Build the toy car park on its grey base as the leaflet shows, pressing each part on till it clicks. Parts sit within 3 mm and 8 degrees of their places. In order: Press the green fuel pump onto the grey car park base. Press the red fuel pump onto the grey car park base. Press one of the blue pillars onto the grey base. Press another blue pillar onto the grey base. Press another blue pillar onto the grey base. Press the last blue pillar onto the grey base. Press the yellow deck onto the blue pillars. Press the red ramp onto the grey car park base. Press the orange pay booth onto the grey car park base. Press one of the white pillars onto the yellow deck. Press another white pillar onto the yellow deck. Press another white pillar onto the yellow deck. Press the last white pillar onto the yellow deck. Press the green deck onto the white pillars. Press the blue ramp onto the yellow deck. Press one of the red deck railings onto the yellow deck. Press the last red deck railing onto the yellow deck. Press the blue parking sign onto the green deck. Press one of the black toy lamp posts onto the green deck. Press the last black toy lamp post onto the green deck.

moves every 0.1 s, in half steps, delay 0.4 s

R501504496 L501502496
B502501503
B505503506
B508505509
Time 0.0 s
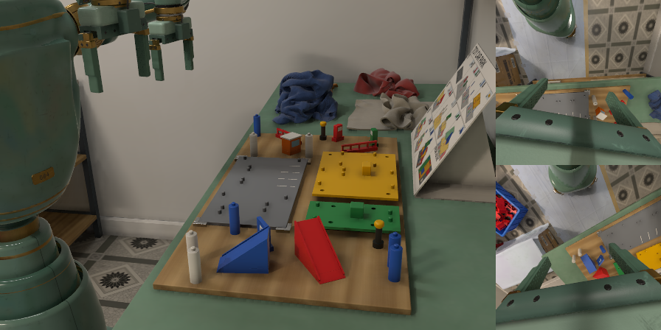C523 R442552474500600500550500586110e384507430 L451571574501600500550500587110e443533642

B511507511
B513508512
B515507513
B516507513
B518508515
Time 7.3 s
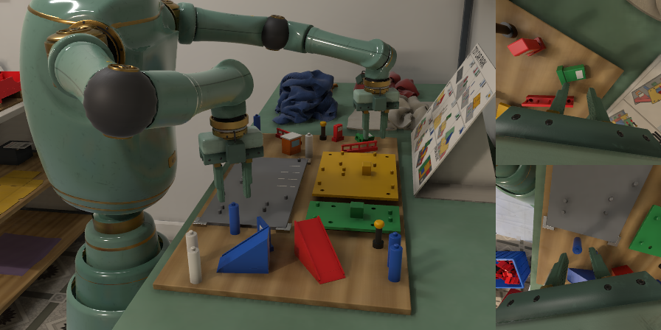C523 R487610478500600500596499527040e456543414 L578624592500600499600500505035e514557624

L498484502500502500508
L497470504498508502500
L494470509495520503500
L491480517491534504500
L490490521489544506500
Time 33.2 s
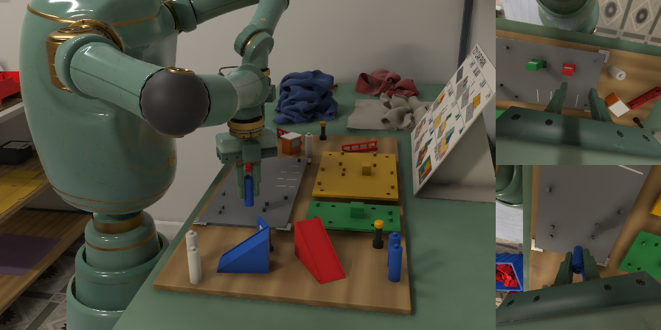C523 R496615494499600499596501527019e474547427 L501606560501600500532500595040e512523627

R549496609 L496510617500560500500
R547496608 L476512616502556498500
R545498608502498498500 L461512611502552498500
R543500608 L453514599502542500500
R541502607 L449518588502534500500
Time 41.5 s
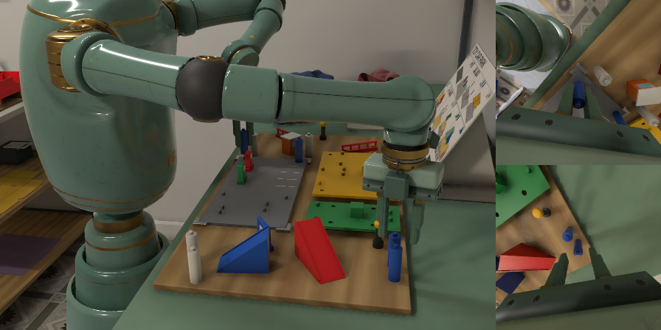C523 R554611436500600500587500451040e482546435 L491618570501600499595500530019e511538635

R502520500 L500528500
R500508500
R500502500 L498510500
L498502500
L498500500
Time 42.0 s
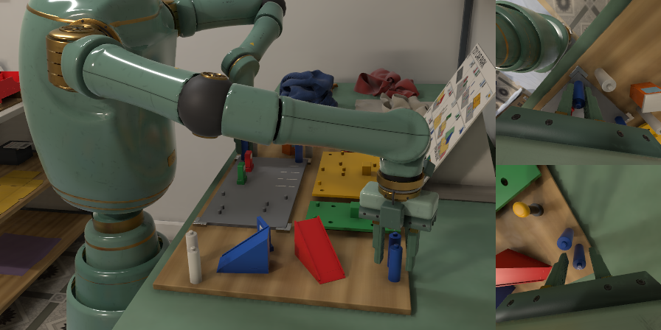C523 R553623435500600500587500451040e483553437 L491622570501600499595499530019e511541635

hold
hold
hold
R498502500500500500460 L498500500500500500521
hold
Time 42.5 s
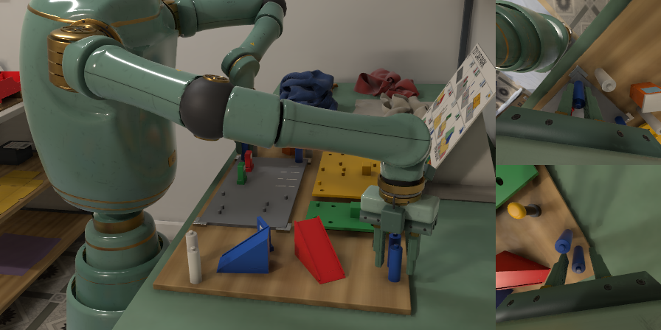C523 R553624435500600500587500451040e483553437 L491622570501600499595500530019e511541635

hold
L500502500
R500498500 L500498500
R500478500 L500480500
R500454502 L502460500
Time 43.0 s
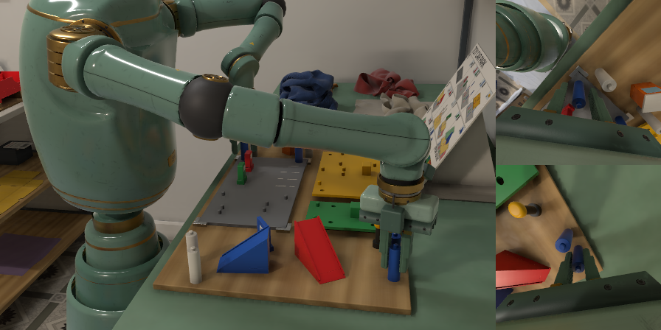C523 R553624435500600500587500451019e482553437 L491622570501600499595500530040e511541635

R497430504 L509440496
R494418509 L520430490500504500500
R486424522 L536438480500506500500
R479440539 L552454473502510500500
R469460557e480484478 L572470463502514500500
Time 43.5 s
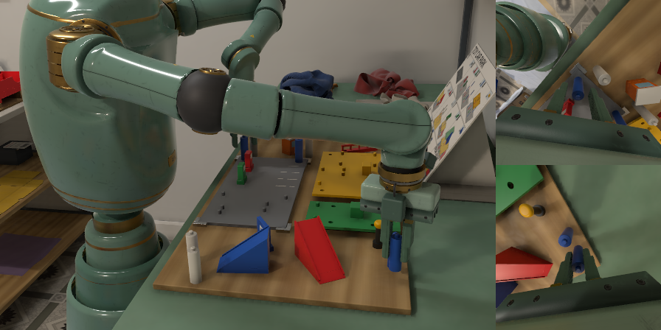C523 R553617435500600499587499451019e482550435 L492616570501600499595500530040e511538636

R462478572 L588484455500518500500
R453496587500498502500 L594496452500520500500
R449508596 L599504451500522500500
R444518602 L599510451498524498500
R444522603502498500500 L601512452498524498500
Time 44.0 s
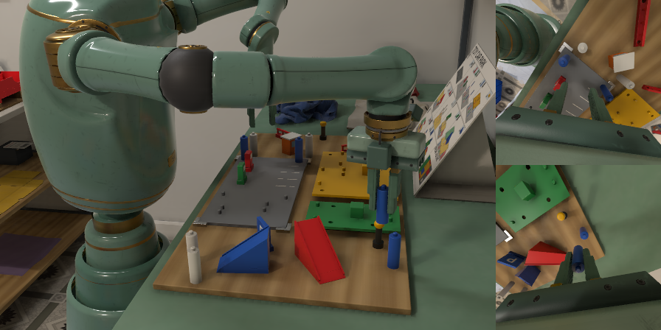C523 R548601445501600499587499451019e478541430 L505602563500600500598500522040e510527633

R444524605 L601512450500524498500
R446524604 L599512449500524498500
R446524604 L599512451499522496500
R446524604502498500500 L599514451499522496500
R444526603 L590518456501518496500
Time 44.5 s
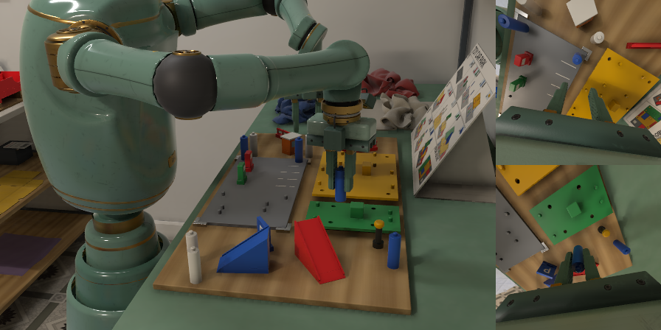C523 R535603471501600499588498452019e476542428 L532603550499600499600501500040e515533621

R447528600 L574522461500514498500
R454530585502498500500 L551526475499508496500
R463532568 L529528487499504496500
R478532543 L513518496501502496500
R488532520
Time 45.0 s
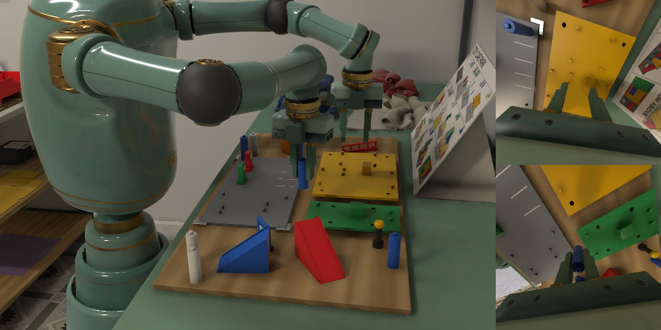C523 R520609498501600499588499453019e482547435 L556606537499600500598501481040e517542600

R495520505
hold
R500502500 L500502500
hold
hold
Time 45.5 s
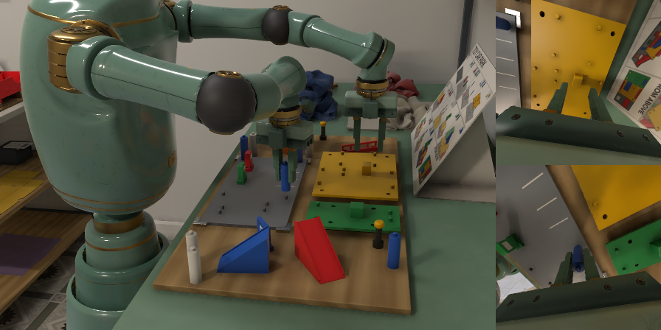C523 R514617510501600499589499454019e488553444 L562610534500600500598500478040e516547590

R498506500
R498512500
R500518500
R500520500
R498524500
R498530500
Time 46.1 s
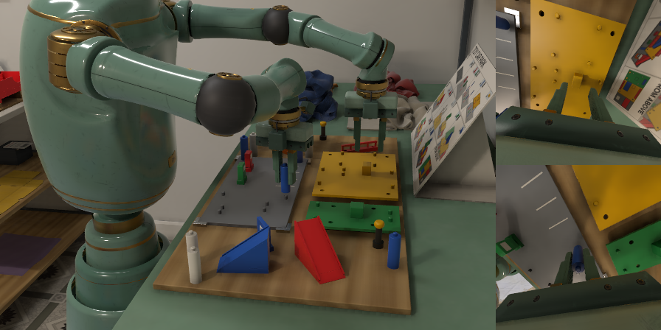C523 R514618510501600500589499454019e487554443 L562610534500600500598500478040e516547590

R498534500
hold
R500510500500500500500
R500502500 L500502500
R500500500
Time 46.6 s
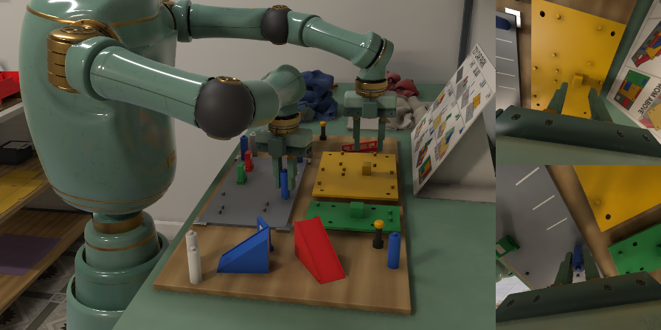C523 R513622510501600499589499454019e487557444 L562610534501600500598499478040e516547590

hold
hold
hold
R498500500500500500521
hold
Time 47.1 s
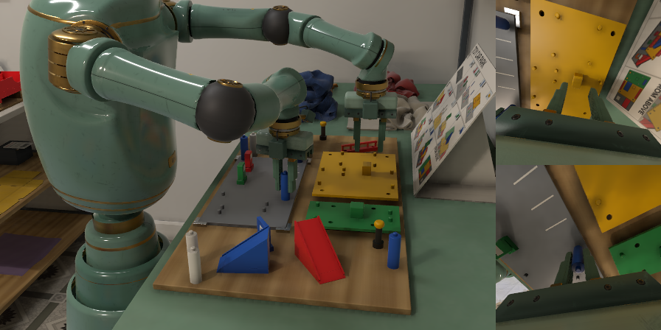C523 R514622510500600500589500454019e487557444 L562610534500600500598500478040e516547590

hold
hold
R500498502
R500480500
R500460498
R504440491
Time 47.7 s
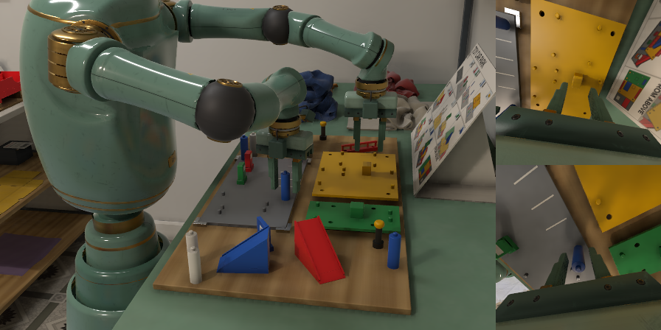C523 R514622510500600500589500454040e487557444 L562610534500600500598500478040e516547590

R512430482
R520436467
R529452453
R539470434
R547482421498502500500
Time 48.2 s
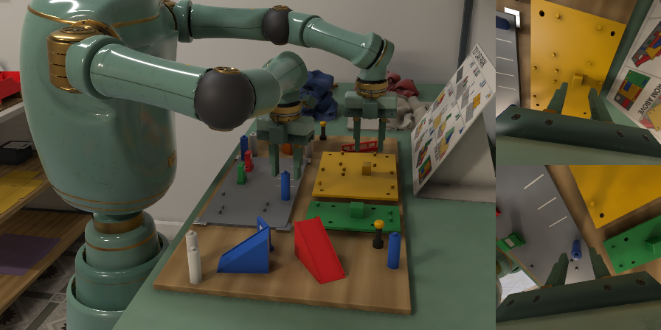C523 R514614509501600500589500454040e487552442 L562610534500600500598500478040e516547590

R553494414
R557502411500502500500
R558510407
R558510407498502500500
R558510407498502500500
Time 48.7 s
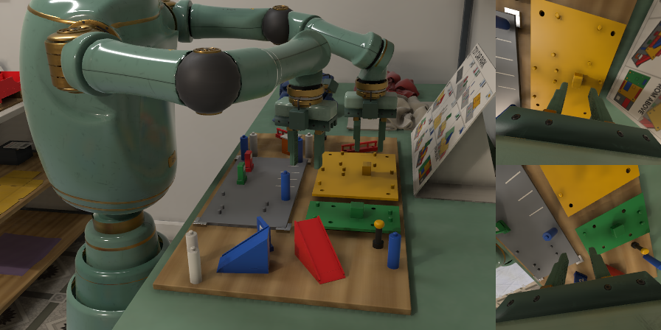C523 R525602493500600500588499453040e482543435 L562610534500600500598500478040e516547590

R558510407
R558512407
R555514411498502498500
R550516420
R543520433
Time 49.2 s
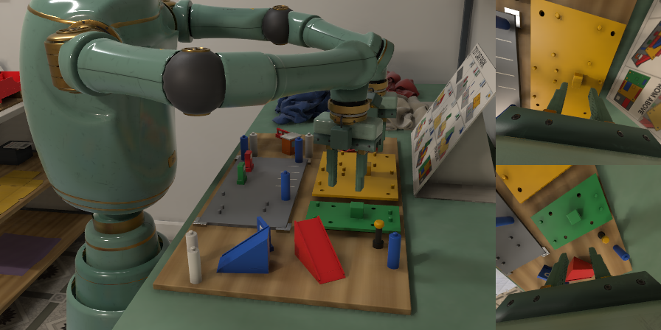C523 R540603468499600500588500452040e479542431 L562610534500600500598499478040e516547590

R531524455
R519526475498500500500
R508518489
hold
hold
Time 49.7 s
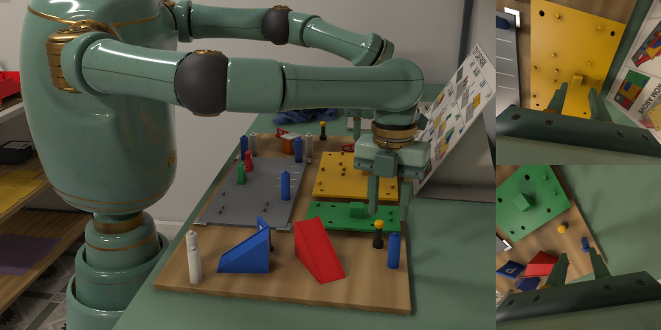C523 R554607447500600500587500451040e482543435 L562610534500600500598499478040e516547590

hold
R500518502
R500538502
R498552502
R498554502
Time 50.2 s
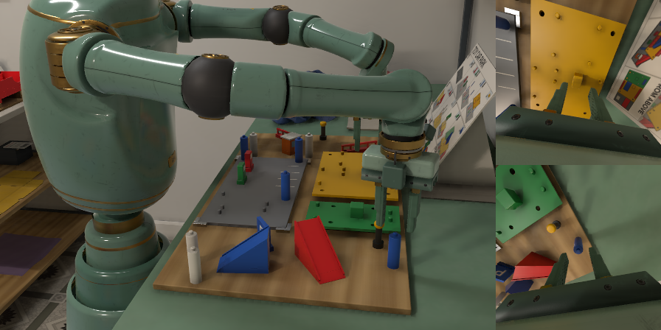C523 R555610444500600499587500451040e484545437 L562610534500600500598500478040e516547590

R500546500
R500534500
R498520500
hold
hold
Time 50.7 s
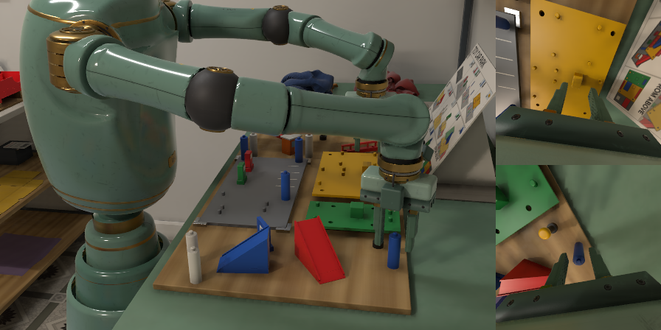C523 R555621445500600499587500451040e485551438 L562610534500600500598500478040e516547590

hold
R500500502500502500460
hold
hold
hold
R498490500
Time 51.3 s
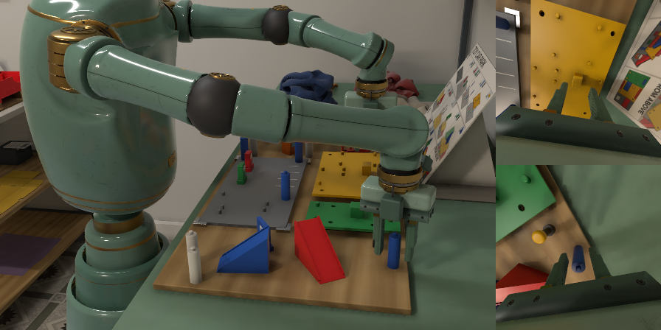C523 R555624444500600499587500451040e485553439 L562610534500600500598500478040e516547590

R498466500
R496442501
R490426508
R480426521
R465436534500498500500e473470469
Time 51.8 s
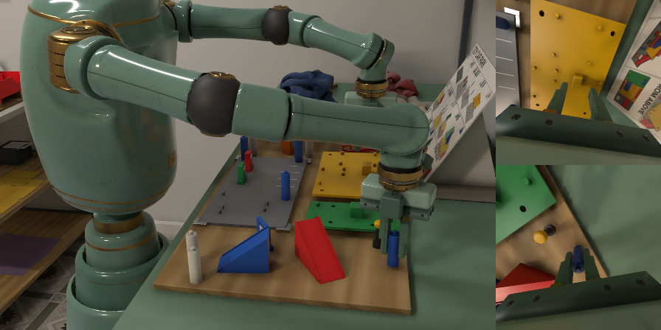C523 R555622445500600499587500450019e485553439 L562610534500600500598500478040e516547590

R448452551
R433470567
R421488577
R416502582
R413510584502498502500
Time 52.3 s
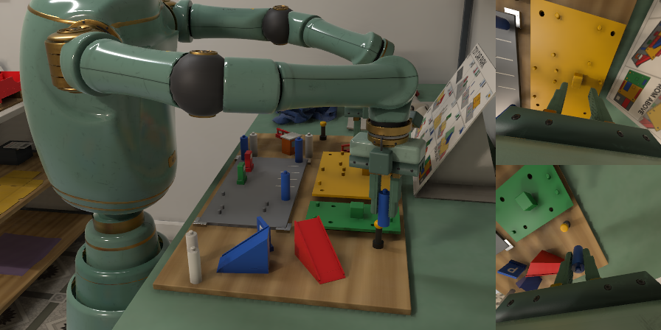C523 R550604450501600499587499451019e481543433 L562610534500600500598500478040e516547590

R413512585
R413512585
R413512585
R413512584
R411512583502498502500
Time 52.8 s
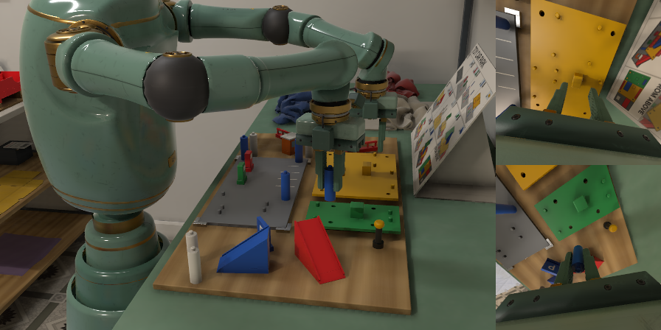C523 R529603470501600499588499452019e473542426 L562610534500600500598500478040e516547590

R411514583
R413512584
R413514584
R413518584502498500500
R419528576
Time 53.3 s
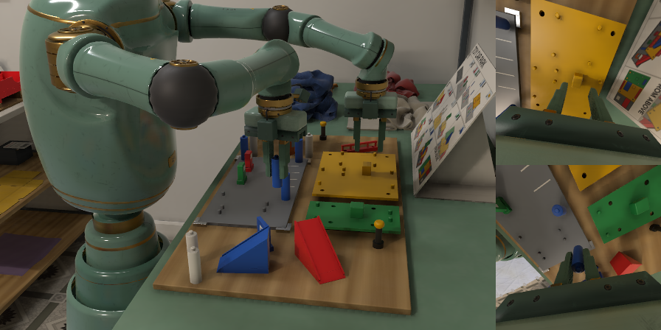C523 R506605492501600499588499453019e474545427 L562610534500600500598500478040e516547590

R431536562
R451540546
R473542523
R488534508
hold
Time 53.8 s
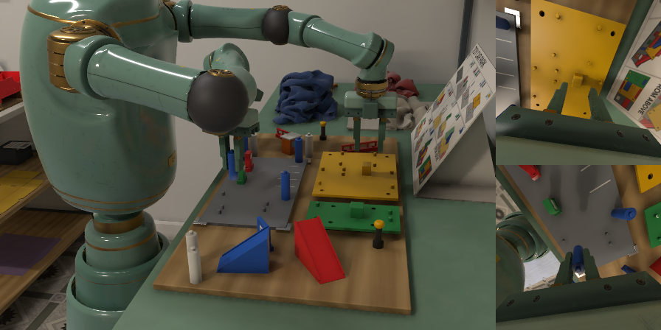C523 R484610513501600499588499453019e485552440 L562610534500600500598500478040e516547590

R498504502
hold
hold
R500508502 L496518499
R501514504498500502500 L494536497
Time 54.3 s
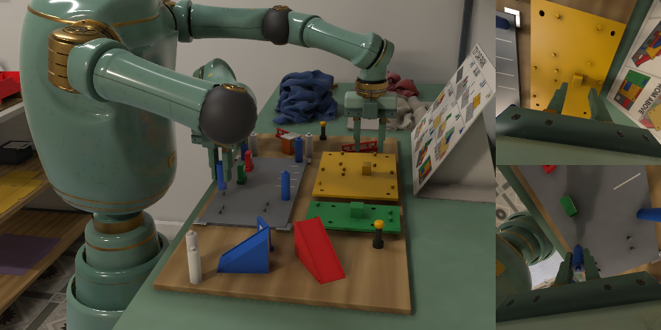C523 R479618517500600500588500453019e488559446 L562610534500600500598500478040e516547590

R501516504 L496550499500500502500
R500518500 L498552500
R498524500 L498548500
R498532500 L498536500
R500532502 L500520500
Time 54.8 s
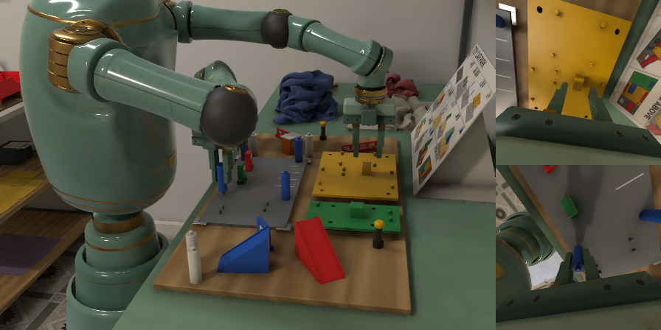C523 R479619518499600499588500453019e488560447 L561615534500600500598500478040e516549590

hold
R500510500
R500502500
hold
R500500502
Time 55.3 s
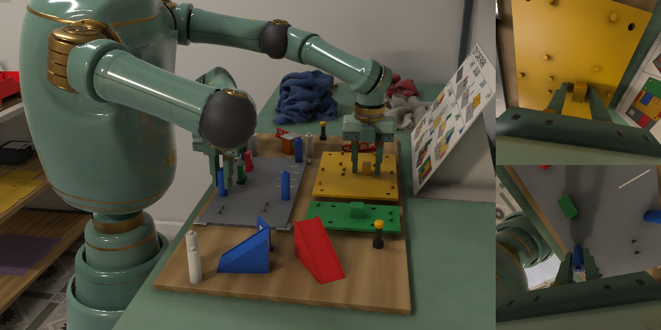C523 R479622518500600499588499453019e488561447 L561624534499600500598500478040e515555588

hold
hold
R498500500
R498500500500500500540 L500502502500500500460
R498502500500500500540
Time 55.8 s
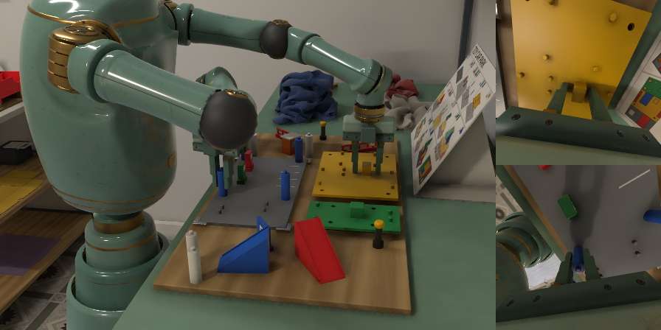C523 R479622518500600499588500453019e488561447 L561624534500600500598500478040e515555588

R498502500500500500540
R500502500500500500513
R500498500
R500480500e500494498
R500460498
R508442491498498500500
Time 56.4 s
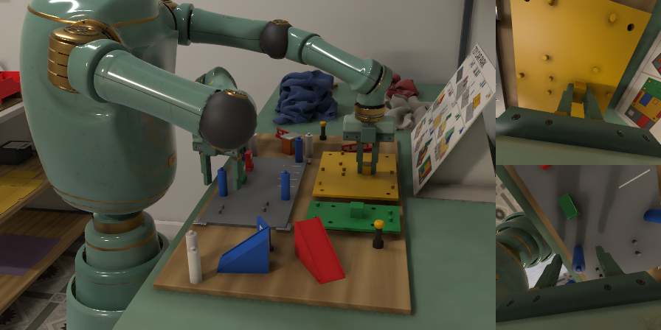C523 R479622518500600499588500453064e488561447 L561624534500600500598500478020e515555588

R519434483498496500500 L498498500
R534440468500490502500 L498478500
R550454452500486502500 L498454500
R562468438500482500500 L490434500e508454520
R570480428500478500500 L477424502
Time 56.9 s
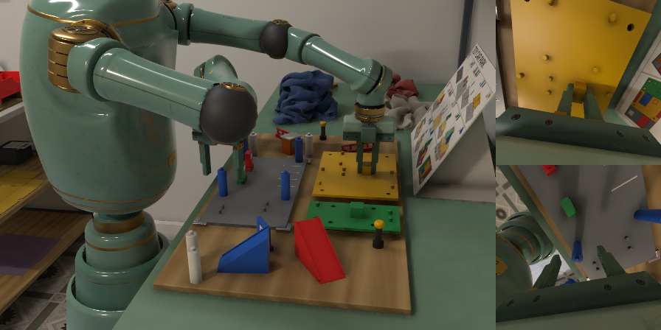C523 R480614517500600499589499454068e488557446 L561624534500600500598500478020e515555588

R572490422500474500500 L457428504500500500500
R570500417498470500500 L438440505
R569506415498466498500 L415456507
R565508412500464498500 L399470508
R560508407500462500500 L388482510
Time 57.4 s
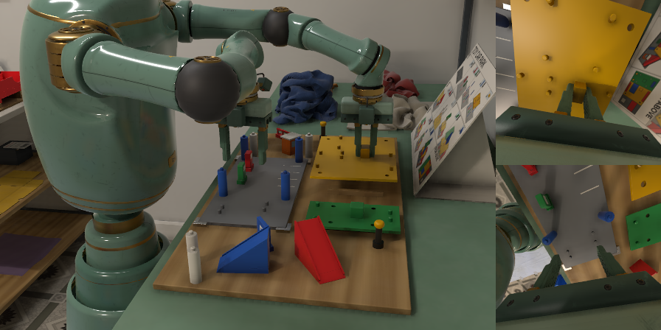C523 R494602504499600499594500467068e481545433 L559611534500600499598500478020e516546593

R554510404498462500500 L384490509
R547512401498460500500 L382496509
R539514399498460498500 L386502509
R525516407498466498500 L401510508
R515522421498472500500 L420518505
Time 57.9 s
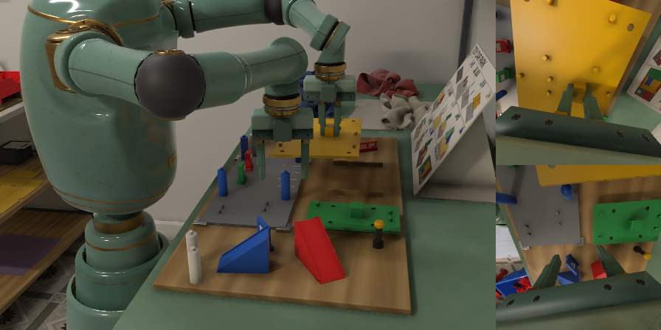C523 R513603481499600500600501497068e470541423 L537600536501600499598498478020e517536606

R510526447498482500500 L451528503
R503528472498490500500 L477532502
R500518488 L492522500
hold
L498502502
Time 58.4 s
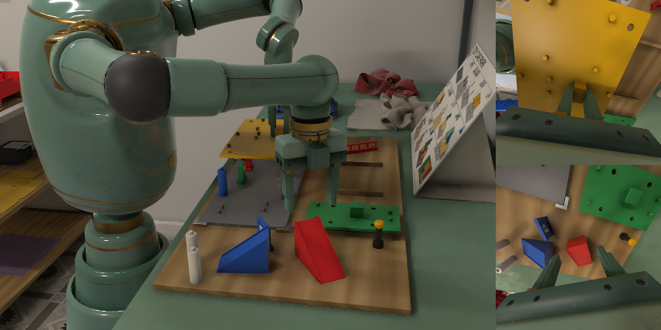C523 R521606458500600500596500527068e462540418 L512600537501600499598499478020e516531609

hold
hold
hold
R498522502 L498506502
R498544502 L496512501
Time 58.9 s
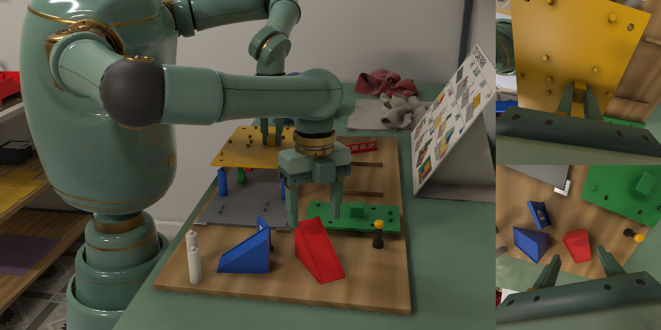C523 R522610452500600499594500534068e461541417 L508605538500600500598500478020e517534608

R500558500 L496516501
R500562500 L498520502
R498554502502500498500 L500526502
R498540502 L498530500
R500520500 L498524500500500500500
hold
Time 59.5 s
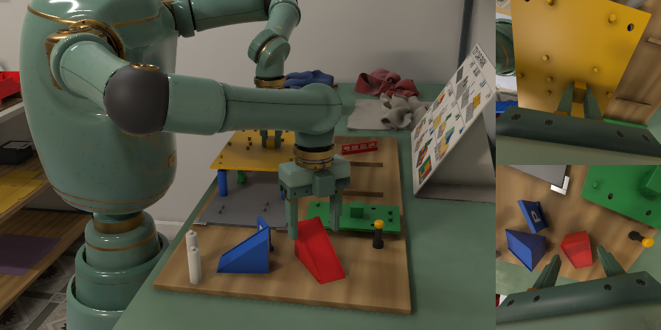C523 R522618452500600499594501534068e462545418 L507607538500600500598500478020e517535608

L498514502
R500502500 L498504502
L498502502
hold
hold
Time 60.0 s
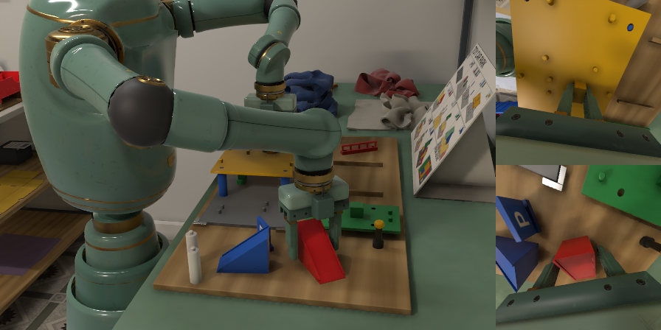C523 R522626452500600500594500534068e462549418 L507610538500600500598500478020e517537608

hold
L500500500500500500500
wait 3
R500502500500500500460 L498502502500500500540
R498502500500500500460 L498502502500500500540
R498502500500500500460 L500502500500500500535
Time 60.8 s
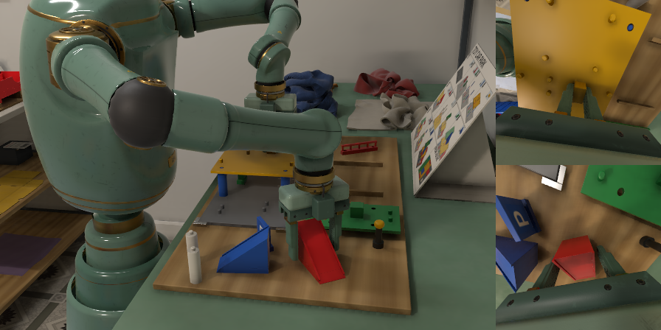C523 R522626452501600500594500534068e462549418 L507610538500600500598500478020e517537608

R500502500500500500490
R500500500500500500490 L498500500
R500484502500500500490 L498486502
R498462502 L499470504500498500500
R495440507500502500500 L505462519500490502500
R493430517500504500500 L511464539500482500500
